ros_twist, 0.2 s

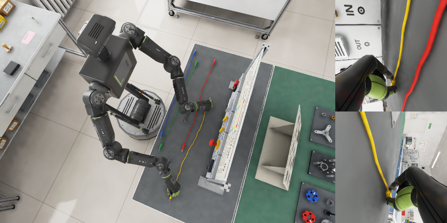R 585 -550 11, 3 -77 -64, 99 -6 11, 2, tips 11 35 125, 15 60 127, 6 43 74, -10 40 66, -21 39 60. L 611 90 11, 10 76 -64, -99 5 -9, 2, tips 12 -35 125, 15 -60 127, 6 -43 74, -10 -40 66, -22 -39 60. Base. Camera 605 -412 1290, -17 26 -95, 93 36 -7

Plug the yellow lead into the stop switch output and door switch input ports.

right_twist: {linear: {x: -0.002, y: -0.001, z: 0.001}, angular: {x: 0.00, y: 0.00, z: 0.00}}
right_gripper: {position: 0.000}
right_thumb: {thumb_x: 0.004, thumb_y: 0.032, thumb_z: -0.016}
right_index: {index_x: 0.005, index_y: -0.033, index_z: -0.017}
right_middle: {middle_x: 0.000, middle_y: 0.000, middle_z: -0.008}
right_ring: {ring_x: 0.000, ring_y: 0.005, ring_z: -0.005}
right_little: {little_x: -0.001, little_y: 0.000, little_z: -0.005}
left_twist: {linear: {x: -0.001, y: -0.003, z: -0.002}, angular: {x: 0.01, y: -0.02, z: 0.00}}
left_gripper: {position: 0.000}
left_thumb: {thumb_x: 0.003, thumb_y: -0.032, thumb_z: -0.014}
left_index: {index_x: 0.010, index_y: 0.043, index_z: -0.016}
left_middle: {middle_x: 0.000, middle_y: 0.002, middle_z: -0.008}
left_ring: {ring_x: -0.002, ring_y: 0.000, ring_z: -0.005}
left_little: {little_x: -0.002, little_y: 0.000, little_z: -0.007}
cmd_vel: {linear: {x: 0.000, y: 0.000}, angular: {z: 0.00}}
